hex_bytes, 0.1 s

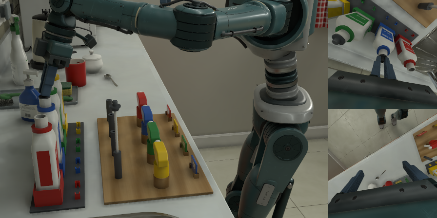R 6 251 1557, 0 100 0, -14 0 -99, 110. L -277 349 960, -30 94 -16, 45 -1 -90, 11. Base. Camera 569, 0 38 92, 100 0 0

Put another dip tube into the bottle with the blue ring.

8008008008008008000007FC7FD803800800800BEE800800800
